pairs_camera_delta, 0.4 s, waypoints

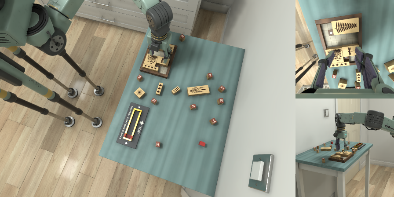R 53 -199 859, 6 31 95, 90 40 -19, 59. Base. Camera 832, -6 -30 -95

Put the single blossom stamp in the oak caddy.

position x=-80 y=+142 z=-38 rotation rx=+1.3 ry=+5.4 rz=+16.5 grip=-8
